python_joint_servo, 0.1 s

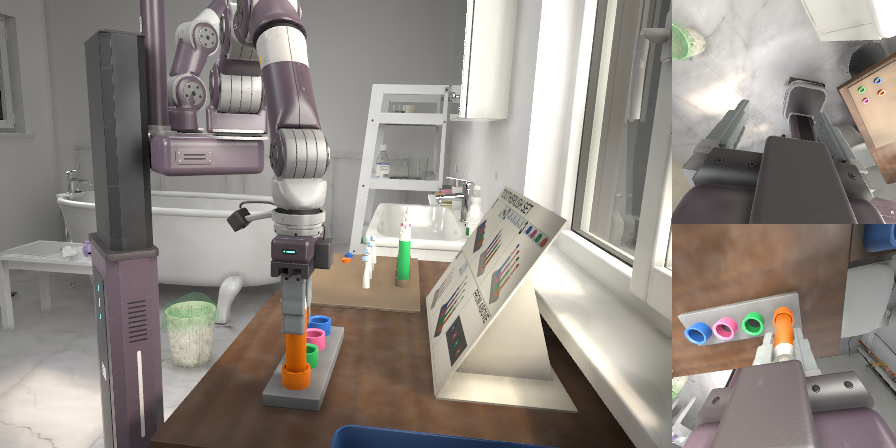R joints 104 57 20 70 0 34 -61, -53 -649 115, 0 1 -100, -68 -74 -1, 27. L joints 14 19 14 105 0 42 -15, 423 281 318, 0 0 -100, 0 -100 0, 94. Torso joints 833. Base. Camera -372 -1203 370, 56 81 -19, 83 -56 3
right.servo_j([1.812, 0.996, 0.345, 1.213, -0.002, 0.596, -1.066])
right.gripper.move(0.027)
left.servo_j([0.253, 0.333, 0.251, 1.824, 0.001, 0.735, -0.253])
left.gripper.move(0.094)
torso.move(0.833)
base.move(0.000, 0.000, 0.000)

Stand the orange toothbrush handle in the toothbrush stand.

right.servo_j([1.811, 0.996, 0.344, 1.212, -0.003, 0.599, -1.065])
right.gripper.move(0.042)
